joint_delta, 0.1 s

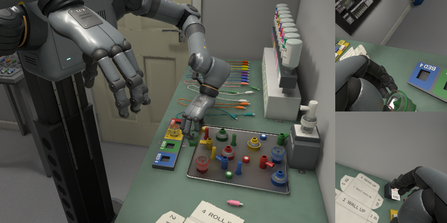R joints 60 98 -34 132 85 -77 56, 516 -253 507, 0 0 -100, 100 0 0, 96, tips 17 -13 122, 29 106 124, 6 107 125, -18 107 121. L joints 19 67 -43 123 88 -58 -53, 403 162 127, 1 1 -100, 9 100 1, 33, tips 16 -22 123, 26 -71 124, 6 -71 125, -14 -43 56. Torso joints 828. Base. Camera 851 -529 729, -53 66 -53, 79 61 -4

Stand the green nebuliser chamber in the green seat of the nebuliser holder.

R500500500500499500500500 L449531485557492509445485t502485497i499507499m500508498r500501501 B500500500
